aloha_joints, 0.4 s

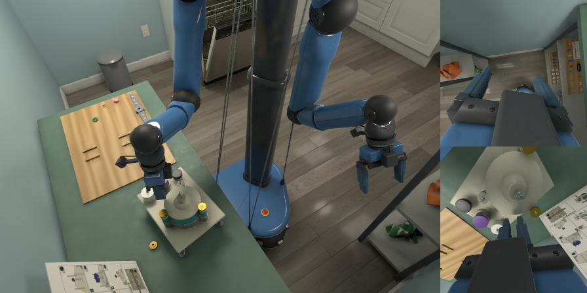R joints -17 25 96 0 -115 -109, 561 -64 191, 11 3 -99, 80 58 11, 17. L joints 58 -9 145 0 -109 -18, 255 497 237, 24 40 -88, 66 -73 -15, 94. Torso joints 809. Base. Camera 831 326 930, -54 -33 -78, -49 87 -4
[1.014, -0.153, 2.537, -0.003, -1.898, -0.316, 1.00, -0.305, 0.438, 1.676, -0.003, -1.999, -1.894, 0.18, 0.809, 0.000, 0.000, 0.000]

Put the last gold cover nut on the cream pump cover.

[1.022, -0.160, 2.550, 0.002, -1.900, -0.320, 1.00, -0.303, 0.430, 1.694, -0.002, -2.005, -1.896, 0.18, 0.809, 0.043, 0.030, -0.001]
